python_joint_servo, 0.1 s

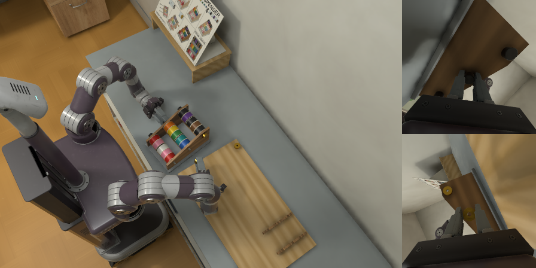R joints 30 47 41 90 -98 -77 -79, 419 -149 86, 37 90 -23, -25 -15 -96, 29. L joints 25 53 53 66 -108 -93 -57, 396 112 87, 11 -99 0, 43 5 90, 23. Torso joints 658. Base. Camera 86 -603 1548, 26 35 -90, 83 -55 2
right.servo_j([0.528, 0.824, 0.723, 1.570, -1.711, -1.339, -1.374])
right.gripper.move(0.029)
left.servo_j([0.439, 0.918, 0.930, 1.152, -1.892, -1.617, -0.995])
left.gripper.move(0.023)
torso.move(0.658)
base.move(0.000, 0.000, 0.000)

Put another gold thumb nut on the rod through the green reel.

right.servo_j([0.467, 0.855, 0.734, 1.561, -1.649, -1.405, -1.366])
right.gripper.move(0.000)
left.servo_j([0.441, 0.919, 0.930, 1.152, -1.896, -1.616, -0.996])
left.gripper.move(0.000)
